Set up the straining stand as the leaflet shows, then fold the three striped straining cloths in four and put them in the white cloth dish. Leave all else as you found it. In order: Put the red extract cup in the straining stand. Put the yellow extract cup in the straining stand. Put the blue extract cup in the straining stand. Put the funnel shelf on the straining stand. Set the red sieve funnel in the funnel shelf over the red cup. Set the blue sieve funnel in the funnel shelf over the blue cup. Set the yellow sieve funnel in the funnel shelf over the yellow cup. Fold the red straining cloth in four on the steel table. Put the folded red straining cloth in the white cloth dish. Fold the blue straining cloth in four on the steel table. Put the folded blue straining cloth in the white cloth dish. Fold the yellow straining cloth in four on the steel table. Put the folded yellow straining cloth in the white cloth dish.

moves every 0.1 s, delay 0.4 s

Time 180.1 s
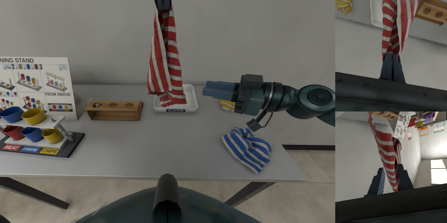C543 R527548328411510545455501411029e635544256 L499506343499577564400500499002e435473271 E500543

R494492499500501501500e495470504
R496494501500502500500e495471503
R496494501501503501500e495476503
R496494501501503501497e494479503
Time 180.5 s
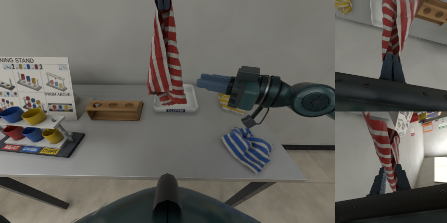C543 R523543328413507548452500413023e633538259 L499507343499577564400500499002e435473271 E500543

R491490502500503501500
R485485504500503501500
R484485506
R485489508500501500500
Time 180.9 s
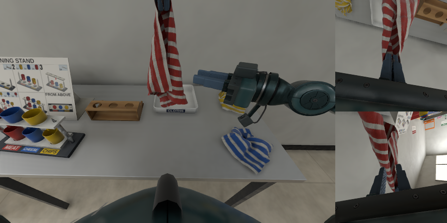C543 R520540327414505551449500414023e631526261 L499507343499577564400500499002e435473271 E500543

R488492508
R491495505
R495497503
hold
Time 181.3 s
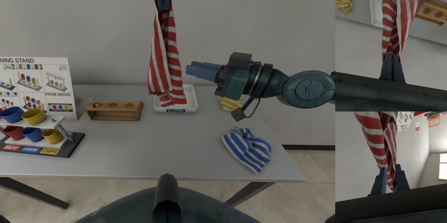C543 R515534329416504554446500416020e626512265 L499507343499577564400500499002e435473271 E500543

hold
hold
hold
hold
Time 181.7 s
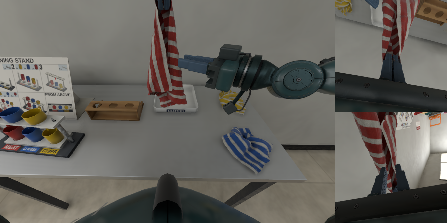C543 R511532332416504554446500416020e621507269 L499507343499577564400500499002e435473271 E500543

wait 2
R498501501
R494501503
R490500505
R488500506
R485501507
R483501509
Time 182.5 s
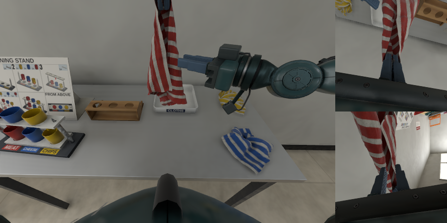C543 R510532332416504554446500416020e621507270 L499507343499577564400500499002e435473271 E500543

R482501511
R483501511
R486503509
R489506506501500501500
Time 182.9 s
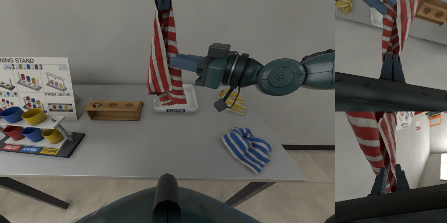C543 R505532334416504554446500416020e615503275 L499507343499577564400500499002e435473271 E500543

R495511501501498501497
R500517497501497501500
R503519495501497502500
R503520494501497502500
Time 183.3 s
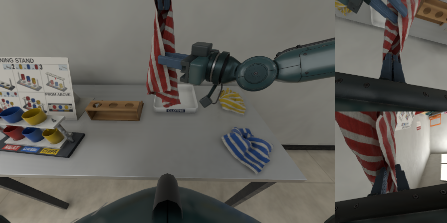C543 R498533339416504554446500416020e607501282 L499507343499577564400500499002e435473271 E500543

R502519494501497502500
R502519495501497502500e509527506
R502517496501497502500e509531505
R503516497501497502500
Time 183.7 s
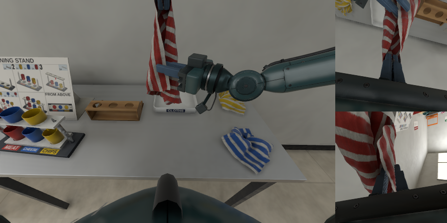C543 R497539338414501551449500414017e608507286 L499507343500577564400500499002e435473271 E500543

R502514497501497502500
R502511498
R501508498501499501500
R501505499
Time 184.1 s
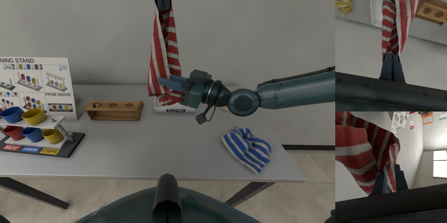C543 R498548336412498547453500412017e612519289 L499507343500577564400500499002e435473271 E500543

R500502500500499500500
R500501500
hold
hold
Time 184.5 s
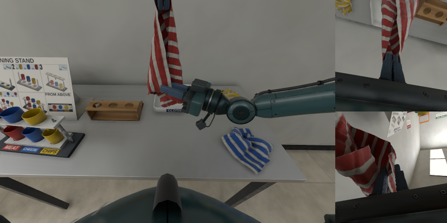C543 R499553335411495544455500410017e613526289 L499507343500577564400500499002e435473271 E500543

hold
hold
hold
hold
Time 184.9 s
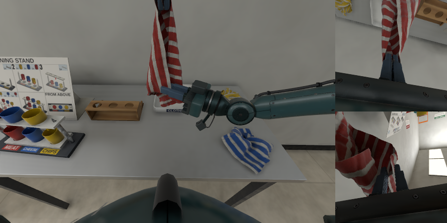C543 R499553335410495544456500410017e614526289 L499507343500577564400500499002e435473271 E500543

hold
hold
hold
hold
